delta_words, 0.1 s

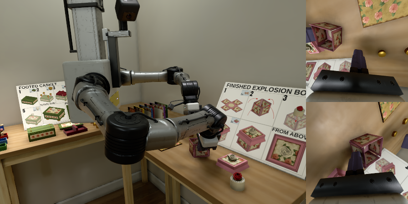R 176 359 752, -5 85 53, -8 -53 84, 0. L 166 324 911, 3 97 -25, -9 25 96, 0. Base. Camera 1207, -1 22 98, 100 5 0

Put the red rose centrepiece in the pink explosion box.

R right 3 up 12 near 17 tipnear 5 tipright 1 L down 1 away 1 tipaway 0 open 1 B500500500
